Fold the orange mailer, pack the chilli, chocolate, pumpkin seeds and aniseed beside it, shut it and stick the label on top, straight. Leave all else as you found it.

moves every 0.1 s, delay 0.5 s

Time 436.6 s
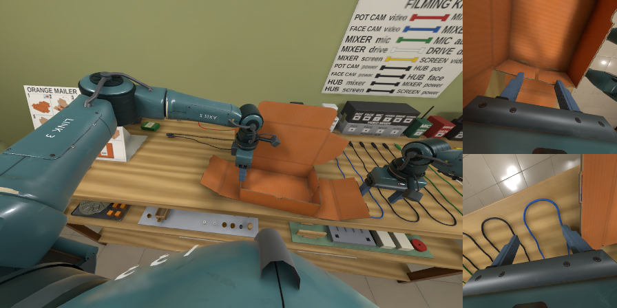C544 R621619323505600499403505522086e629542253 L511610341500600500479500402063e440536326 E512544

R453475513500500504500
R448483514501500504500
R448490514501500505500
R459500510502500513500
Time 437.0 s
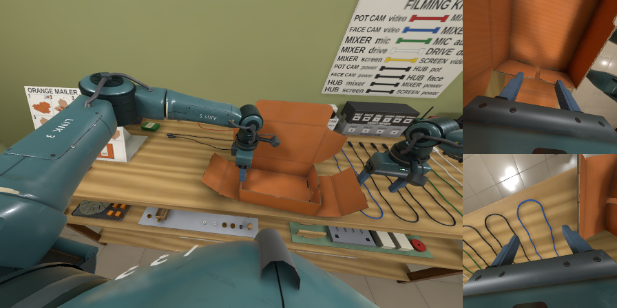C544 R612605325503600500403503522086e629537253 L511610341500600500479500402064e440536326 E512544

R471509507505500521500
R477518506506500527500
R477522506506500528500
R480520506506501526500
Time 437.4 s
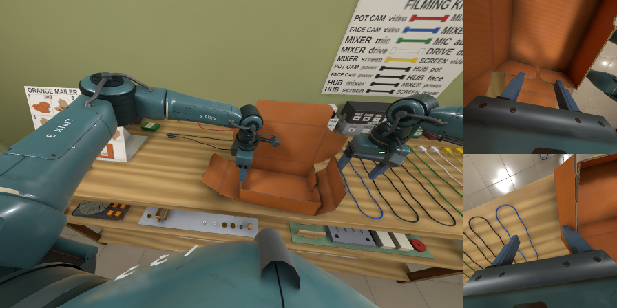C544 R591595330498600501402498522086e625533260 L511610341500600501479501402061e440536326 E512544

R484516504506501522493
R485511504504500515500e501511496
R484508504502500507490
R485508504502501497500
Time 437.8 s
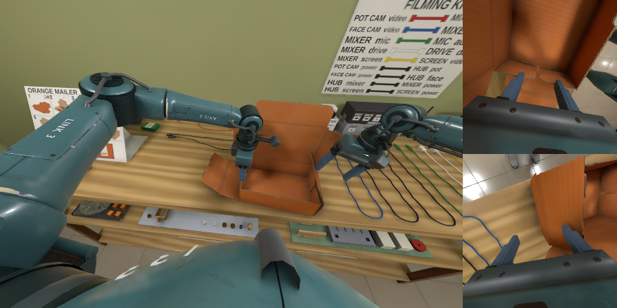C544 R577600333466594507408466520086e625539261 L511610341500600501479501402061e439536326 E512544

R488511503503504488494
R492515502506506480500
R496519501509507475497
R499520500510506476500
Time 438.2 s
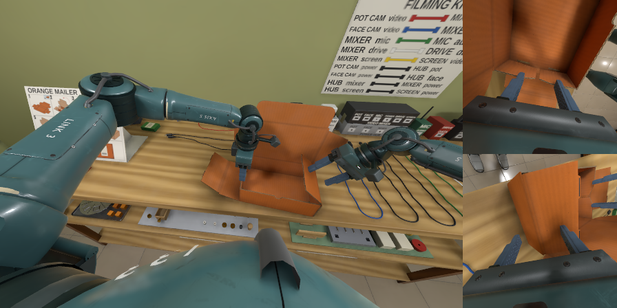C544 R570606335441580514422440518071e626547257 L511610341500600501479501402061e439536326 E512544

R501519500510504479494
R504518499510503480500
R506517499510503482487
R508514499509502484500
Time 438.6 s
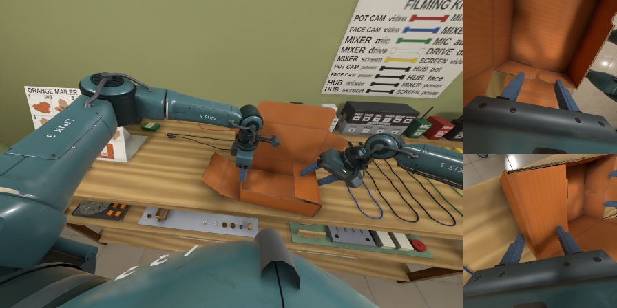C544 R566612335465590526411460520062e625544260 L511610341501600501479501402061e440536326 E512544

R509510499507502486479
R509506499505501488500
R508505499502500491465
R508504499
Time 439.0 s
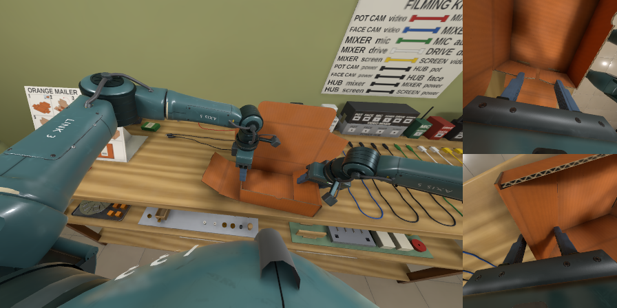C544 R567618335491591540404481521052e624543263 L511610341501600501479501402061e440536326 E512544

R509503499499501497500
hold
hold
hold
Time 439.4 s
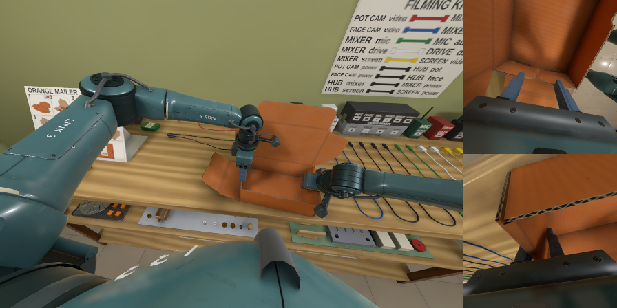C544 R570621334509586550402497521026e622546266 L511610341501600501479501402061e440536326 E512544

hold
hold
hold
hold
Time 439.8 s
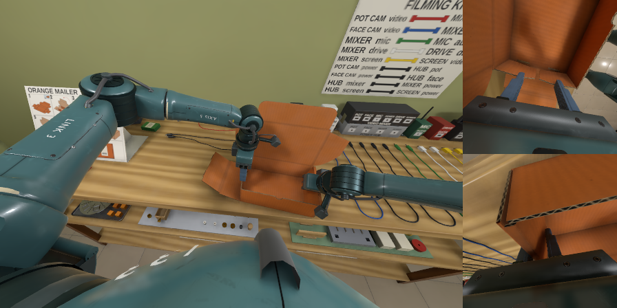C544 R570621334509586550402498522022e622546266 L511610341501600501479501402061e440536326 E512544

hold
hold
hold
R506503500
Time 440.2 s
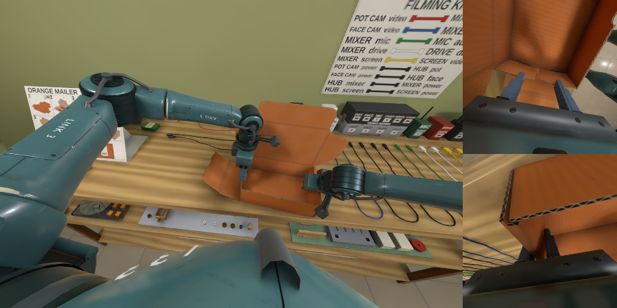C544 R571621334509586550402498522019e622546266 L511610341501600500479501402061e440536326 E512544

R507502500
R506502500
hold
hold
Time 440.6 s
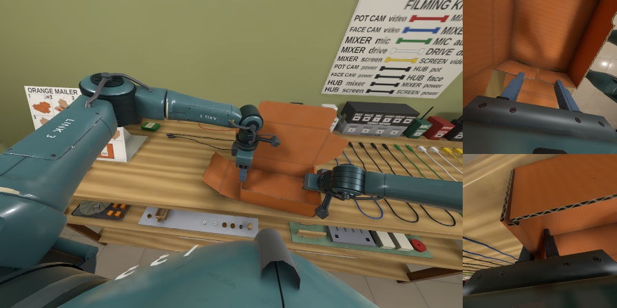C544 R571621334509586550403498522017e622546266 L511610341501600500479501402061e440536326 E512544

R505502500
R506501500
hold
hold
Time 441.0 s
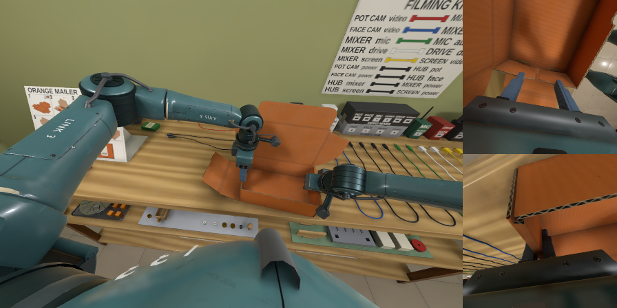C544 R572621334511586549403499523010e623546265 L511610341501600500479501402061e440536326 E512544

hold
R503507501500499500508
R502513501
R501516501
R501515500499499501508
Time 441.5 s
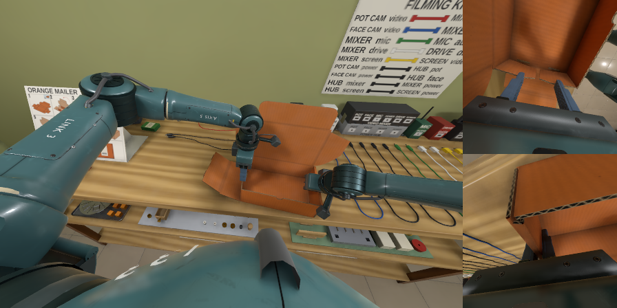C544 R572621333512586549403500523009e623546265 L511610341501600500479501402061e440536326 E512544

R501513500
R502514500
hold
R502513501
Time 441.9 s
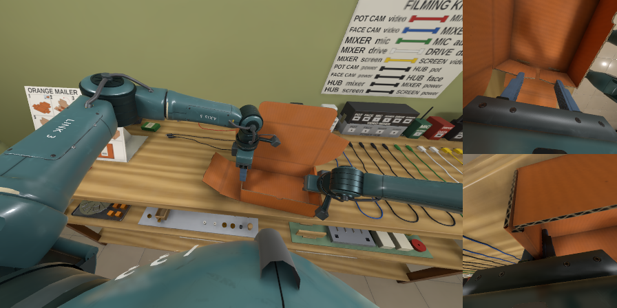C544 R572623334512586550403501523010e622547266 L511610341501600500479501402061e440536326 E512544

hold
hold
L492483503499506501525
L483463507499514502500
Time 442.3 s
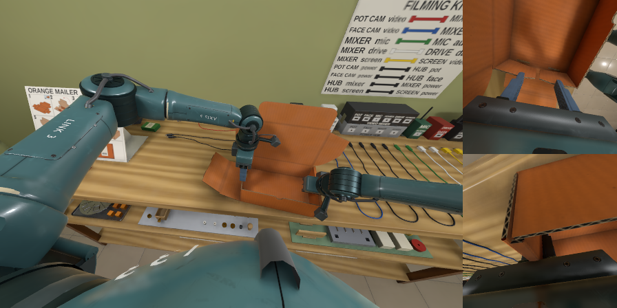C544 R572624334511587548403500522010e622547267 L511610341501600500479501402061e440536327 E512544

L467467515500529501500
L451486520499542502500
L442497524498548502500
L442499525497549502500
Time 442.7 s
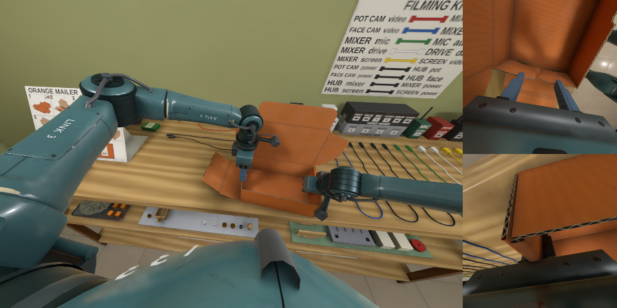C544 R572624334511587548403500522010e622547266 L510608341500600499476499403066e438535326 E512544

L442500523497549502500
L443503523498549502500
L452518520498549502500
L463536516499546502500e483513492
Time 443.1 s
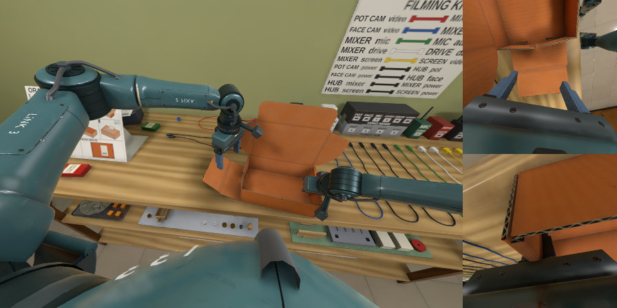C544 R572624334511587548403500522010e622547266 L494599347499600500436499424086e427531324 E512544

L481552509499531502500
L496555503499514501500
L509534500500504501500
L514505498
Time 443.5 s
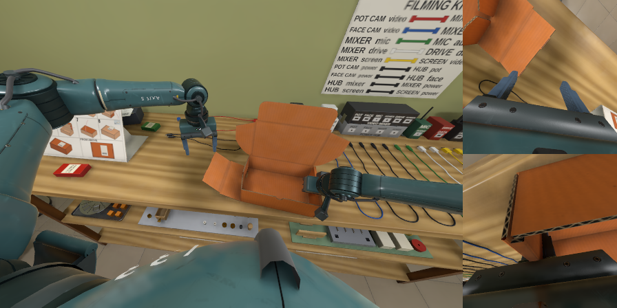C544 R572624334511587548403500522010e622547266 L469600357497600500401497486086e410533318 E512544

L518481497
L520469497500500499500
L527464495499500498500
L534463493499500497500
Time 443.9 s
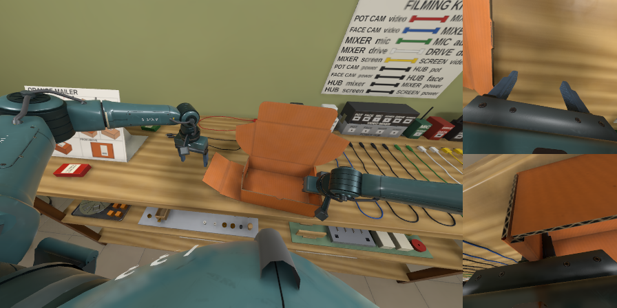C544 R572624333511587548403500522010e622547266 L463620359495600501403495524086e408542317 E512544

L543467491499500497500e522483508
Re499504501 L550473489499500497500
L555482489499500496500
L554491489498500494500
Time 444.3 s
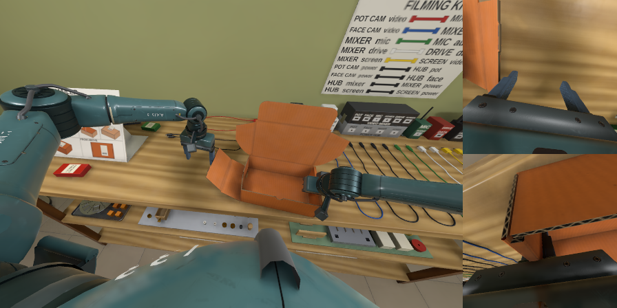C544 R572624334511587548403500522010e622547266 L470611358496600501403496524086e410539319 E512544

L543502492496500487500
L530510494494500479500
L524518496493500474500
L524523495493500472500
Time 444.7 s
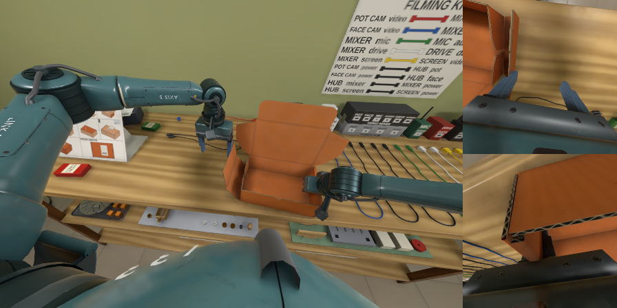C544 R572624334511587548403500522010e622547266 L489597353500600500403500524086e419532322 E512544

L522522495493500474500
L517518497494500478493
L516512497496500486500
L516509497499500493487
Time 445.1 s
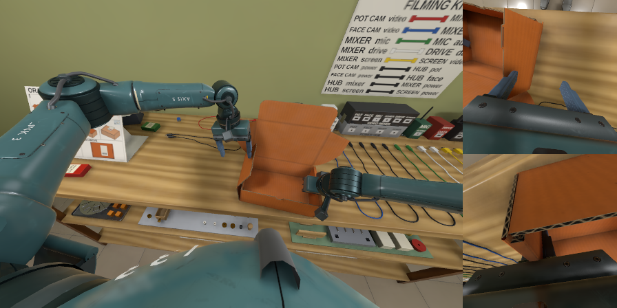C544 R572624334511587548403500522010e622547266 L507599348528596493407529523086e423540324 E512544

L515509497504498502500
L512511498509496509493
L508515500515494515500
L503520501519493518500
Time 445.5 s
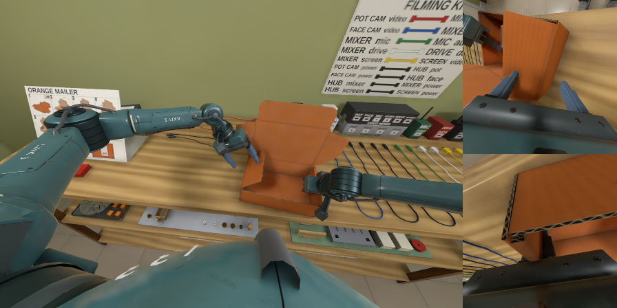C544 R572624334511587547403500522010e622547266 L514605347556582486421557520080e417551321 E512544

L500520502520493517500e525481508
L499519503519494515492
L497518503518496513500
L495517503517497511486
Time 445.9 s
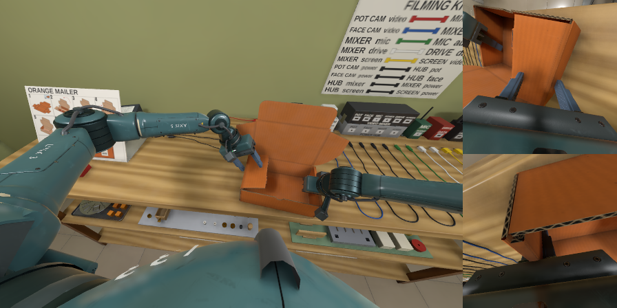C544 R572624334511587548403500522010e622547267 L519609345552585495417551521064e420552322 E512544

L493514503515498510500
L492510504513499509479
L492507504510499508500
L493505504506499507466
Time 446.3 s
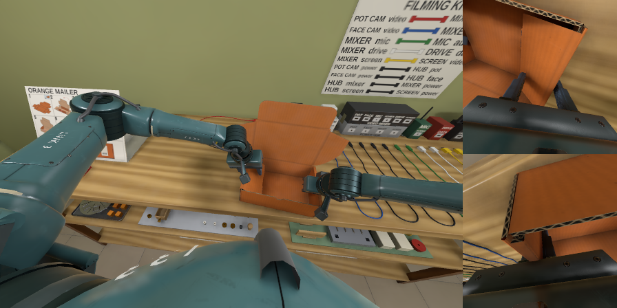C544 R572624334511587547403500522010e622547267 L519617345530592525406524524056e430545325 E512544

L494503503
L493503504500500503500
L493503504
hold
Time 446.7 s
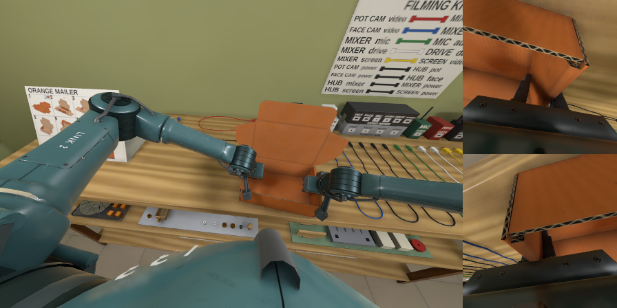C544 R572624334511587547403500522010e622547267 L516622346516587547403504524028e438545326 E512544

L496504503
hold
hold
hold
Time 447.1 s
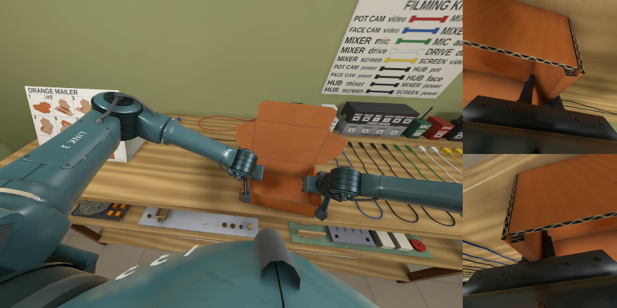C544 R572624334511587547403500522010e622547267 L515622346515586548403503525020e438545326 E512544

L500508502500500501497
L500513502
L500517502
L500518502499500501508
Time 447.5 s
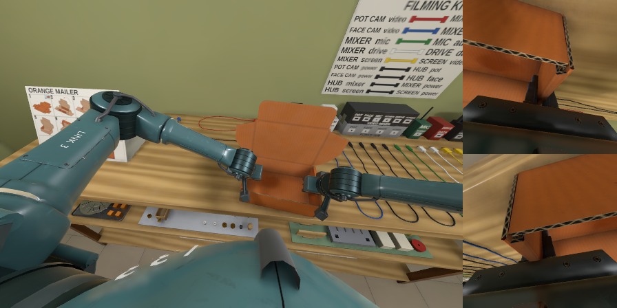C544 R572624334511587547403500522010e622547267 L514622346513586549403501524009e438545326 E512544

L499518501
L500514502
L500514502
hold
